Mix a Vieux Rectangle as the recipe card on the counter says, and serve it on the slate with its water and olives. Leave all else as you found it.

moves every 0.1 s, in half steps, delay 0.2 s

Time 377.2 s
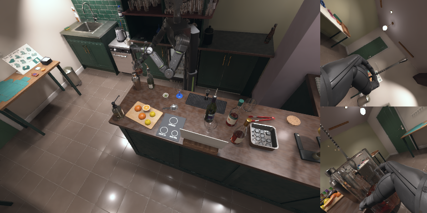C551 R409757596517518403402497483080t512491603i517591603m502590606r488589603l477588585e466737703 L407684598435477573575495566000t515467590i516454591m505463554r491464547l482465543e494738541

L512434439500498503500t501492496i501508496e486458451
L514458409500496503500t502491495i502508495e519468432
L516476383499494502500t501493496i501507496e547472415
L519482368498492503500t501496498i500505497l500500499e563470410
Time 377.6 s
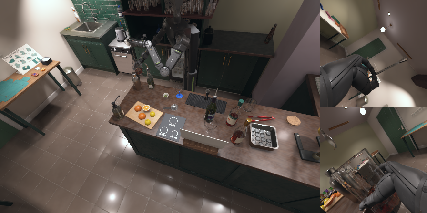C551 R409757596517518403402497483080t512491603i516591603m502590606r488589603l477588585e465737703 L407669592435477572575496566000t515466590i516454591m505463553r491464547l482465543e490731534

L518486362498492503500t501495498i497505497e573468410
L518486362500492503500t502497499i499504498e577462415
L517486364500492503500
L517486364499492502500l500500501
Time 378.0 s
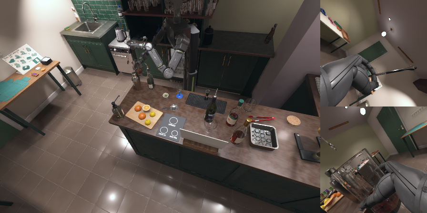C551 R409757596517518403402497483080t512491603i516591603m502590606r488589603l477588585e466737703 L409666570432477570572497569000t514467590i516454590m505463553r491464547l482465542e501725518

L518484362499492502500m500500501r500500501
L518484362499492502500e581444440
L520484364500492503500e579438446
L519490365499492502500e576436454
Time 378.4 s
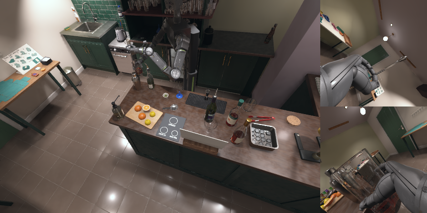C551 R409757596517518403402497483080t512491603i516591603m502590606r488589603l477588585e465737703 L411664546430476567569498572000t515467591i516454591m505463553r491464547l481465543e515717506

L516506373499492502500e569448466
L513530383499492502500e560464479
L510566408
L508596431499496502500
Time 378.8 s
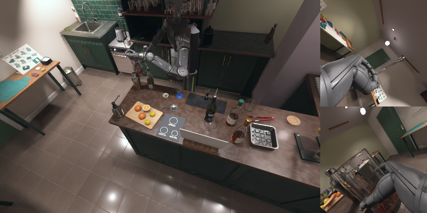C551 R409757596517518403402497483080t512491603i516591603m502590606r488589603l477588585e465737703 L413664523427476564566499575000t515467591i516454591m505463553r491464548l481465543e527708500

L506620455
L503630465
L502632467
L500630463t501494497
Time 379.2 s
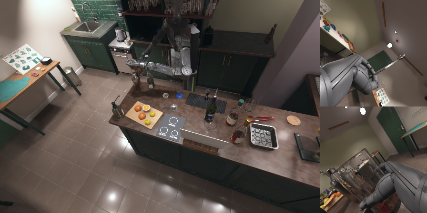C551 R409757596517518403402497483080t512491603i516591603m502590606r488589603l477588585e465737703 L414680511426476563565500576000t515467591i516454591m505463553r491464548l481465543e534713502

L499622464499496492500t501493496
L498610469497494483500t501492496i501505498m500500499r500499499
L498592479494492471500t501492496i501507497
L501574488491490461500t501491495i502508495
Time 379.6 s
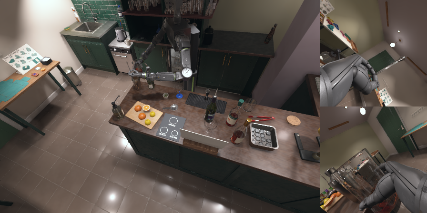C551 R409757596517518403402497483080t512491603i516591603m502590606r488589603l477588585e465737703 L413702505425477562564499577000t515466590i516454591m505463553r491464548l481465543e535718504

L504564498488488455500i502509495
L505564504486488451500
L505566504485488449500i499509495e496454478
L503568502484486451500t503491495e490458480
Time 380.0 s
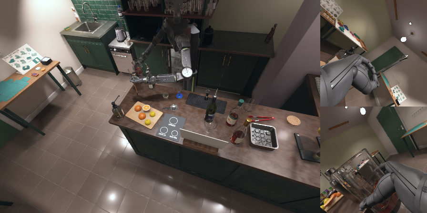C551 R409757596517518403402497483080t512491603i516591603m502590606r488589603l477588585e465737703 L413716502419497558558490581000t515466590i519455591m505463553r491463547l481465543e536714502

L503570502484486451500e482466484
L503570502484486451500e477480491
L504572505482488450500
L504576505482488450500
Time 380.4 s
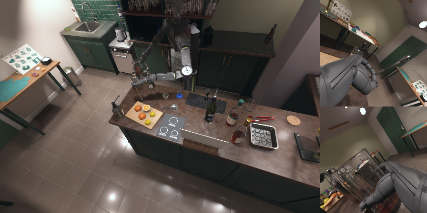C551 R409757596517518403402497483080t512491603i516591603m502590606r488589603l477588585e465737703 L412729502418525551548482586000t516466590i516454592m505463553r491463547l481465543e534708499

L504580505479490450500
L504586505478490452500t501493497i502508495
L502590504477490454500t501492496i502509494
L501592506477490454500t501491496
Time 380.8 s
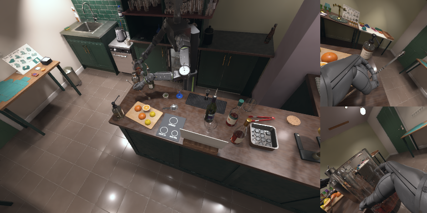C551 R409757596517518403402497483080t512491603i516591603m502590606r488589603l477588585e465737703 L413743502426553541536480591000t516466590i516454592m505463553r491463547l481465543e528710500

L501590506477492454500i500509493
L501586506477492456500
L500574503481494461500e442524525
L500562503485496467500
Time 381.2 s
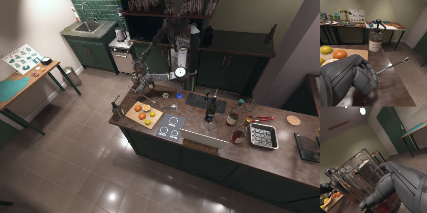C551 R409757596517518403402497483080t512491603i516591603m502590606r488589603l477588585e465737703 L413760501441576529526484595000t515466590i516454591m505463553r491463547l481465543e519716504

L502552504488498472500
L503546502490498476500
L503544502492498477500t502492496i501507496
L502542501491498479500t502495498i501504498l500500499
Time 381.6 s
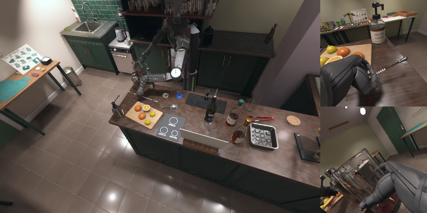C551 R409757596517518403402497483080t512491603i516591603m502590606r488589603l477588585e465737703 L413772501457588521522488597000t515466590i516455591m505463553r491463547l481465543e512719508

L500542503489500477500t502496498
L500540503489500477500l501500500
L502538504492500480500t501496498
L503530502495498484500m500500501
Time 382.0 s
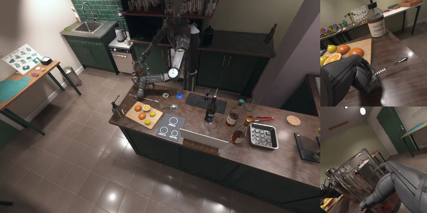C551 R409757596517518403402497483080t512491603i516591603m502590606r488589603l477588585e465737703 L413779501468594516520490598000t516466590i516454591m505463553r491463547l481465542e506721512

L503518502495498489500
Lr500501501
hold
hold
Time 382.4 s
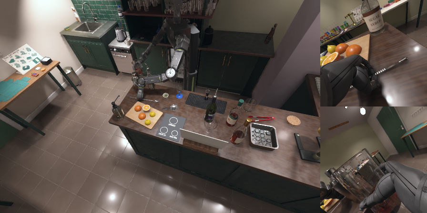C551 R409757596517518403402497483080t512491603i516591603m502590606r488589603l477588585e465737703 L414785501477597512518492598000t516466590i516454591m505463553r491463547l482465543e503722515

hold
hold
hold
L500498503
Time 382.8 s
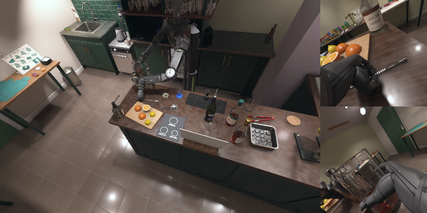C551 R409757596517518403402497483080t512491603i516591603m502590606r488589603l477588585e465737703 L414785501478597512518492598000t516466590i516454591m505463553r492464548l482465543e503722515

hold
hold
hold
hold
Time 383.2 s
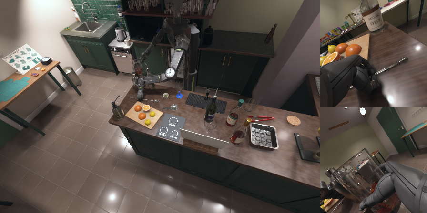C551 R409757596517518403402497483080t512491603i516591603m502590606r488589603l477588585e465737703 L414785501478597512518492598000t516466590i516454591m505463553r492464548l482465543e502722515

hold
hold
hold
hold
